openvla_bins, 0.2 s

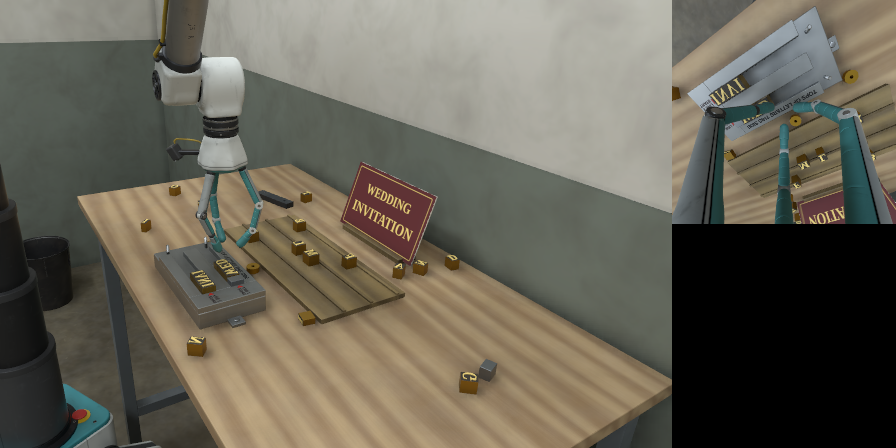R -202 32 1036, -3 92 40, 46 -34 82, 34, tips 0 -24 199, 19 12 199, -20 12 199. Base. Camera 529, 3 -92 -40

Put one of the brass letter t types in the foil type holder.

152 114 162 128 124 126 49 128 128 128 128 128 128 128 128 128 128 128 128
